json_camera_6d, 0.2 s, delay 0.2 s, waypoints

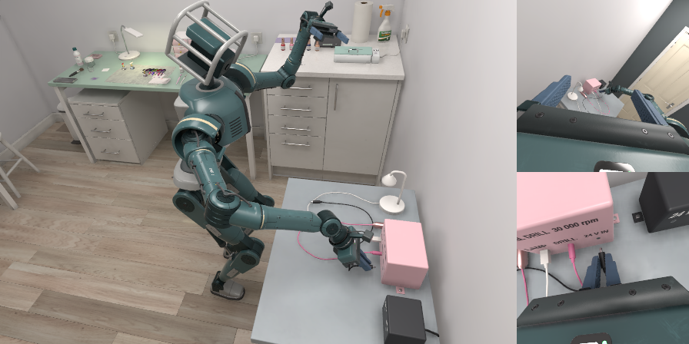R 330 282 1038, 65 66 38, -22 64 -73, 11. L 284 -510 1293, 32 65 -69, -91 2 -41, 110. Base. Camera 962, -7 -76 -65
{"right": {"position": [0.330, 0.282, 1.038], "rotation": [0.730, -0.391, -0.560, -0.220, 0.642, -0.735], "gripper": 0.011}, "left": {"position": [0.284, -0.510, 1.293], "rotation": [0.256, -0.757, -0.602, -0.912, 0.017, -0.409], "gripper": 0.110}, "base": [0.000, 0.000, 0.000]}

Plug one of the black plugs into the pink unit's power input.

{"right": {"position": [0.348, 0.284, 1.034], "rotation": [0.730, -0.392, -0.559, -0.220, 0.641, -0.736], "gripper": 0.000}, "left": {"position": [0.285, -0.510, 1.293], "rotation": [0.256, -0.757, -0.601, -0.912, 0.017, -0.410], "gripper": 0.110}, "base": [0.000, 0.000, 0.000]}
